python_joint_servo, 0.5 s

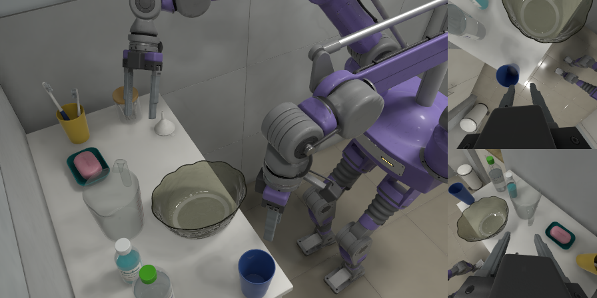R joints 12 35 81 36 68 -63, 671 -194 210, 36 46 -81, 68 -72 -10, 52. L joints 1 24 85 -2 79 -53, 559 194 177, 6 4 -100, -79 -60 -7, 32. Torso joints 283. Camera 831 492 827, -33 -59 -74, -87 49 0
right.servo_j([0.210, 0.613, 1.405, 0.629, 1.194, -1.095])
right.gripper.move(0.052)
left.servo_j([0.015, 0.423, 1.487, -0.035, 1.375, -0.931])
left.gripper.move(0.032)
torso.move(0.283)

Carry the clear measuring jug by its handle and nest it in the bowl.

right.servo_j([0.235, 0.863, 1.489, 0.877, 1.257, -1.447])
left.servo_j([0.022, 0.460, 1.574, -0.039, 1.363, -1.054])
